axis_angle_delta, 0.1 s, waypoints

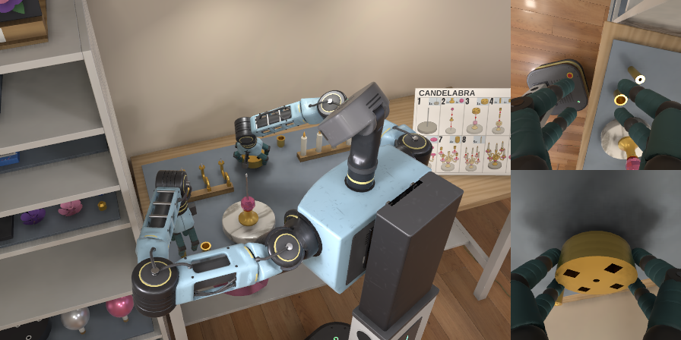R 637 -164 48, 28 -36 -89, 79 61 0, 71, tips 19 -43 131, 19 44 131, -19 44 132, -19 -44 132. L 382 302 179, -1 0 -100, 97 -22 -1, 44, tips 18 30 131, 19 -30 131, -19 -30 131, -19 30 131. Base. Camera -455 731 1285, 57 -47 -68, -65 -76 -3

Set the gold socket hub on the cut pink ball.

right position: -1.5 1.2 5.6; rotation: -0.01 0.01 1.00 6.0; gripper: 5.6; thumb: 0.0 2.0 -0.2; index: 0.0 -3.2 -0.5; middle: 0.0 -3.4 -0.5; ring: 0.0 3.3 -0.5
left position: -0.1 0.0 0.0; rotation: 0.86 -0.51 0.02 0.1; thumb: 0.0 -0.1 0.0; index: 0.0 0.0 0.0; middle: 0.0 -0.1 0.0; ring: 0.0 0.0 0.0
base: 0.0 0.0 0.0
